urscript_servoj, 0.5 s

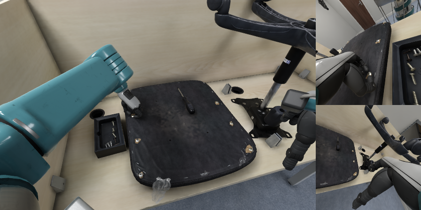R joints 116 33 -85 128 -106 96 -86, 427 -85 345, 0 0 -100, 100 0 0, 96, tips 15 -12 123, 21 106 124, 4 106 125. L joints 96 9 131 54 85 89 28, 505 389 66, 0 0 -100, 0 100 0, 8, tips 18 -30 106, 18 -63 107, 7 -43 73. Torso joints 286. Camera 147 42 596, 62 37 -69, 51 -86 0
servoj([2.0201, 0.5700, -1.4757, 2.2353, -1.8522, 1.6732, -1.5052]) # right
rq_move(0) # right
set_thumb([0.015, -0.012, 0.123]) # right
set_index([0.021, 0.106, 0.124]) # right
set_middle([0.004, 0.106, 0.125]) # right
servoj([1.6736, 0.1611, 2.2911, 0.9371, 1.4789, 1.5487, 0.4837]) # left
rq_move(234) # left
set_thumb([0.018, -0.030, 0.106]) # left
set_index([0.018, -0.063, 0.107]) # left
set_middle([0.007, -0.043, 0.073]) # left
set_torso([0.286])

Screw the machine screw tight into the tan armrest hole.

servoj([1.8454, 0.0701, 2.3940, 1.4748, 1.8722, 1.2065, 0.6904]) # left
rq_move(253) # left
set_thumb([0.018, -0.035, 0.105]) # left
set_index([0.019, -0.058, 0.106]) # left
set_middle([0.007, -0.043, 0.071]) # left
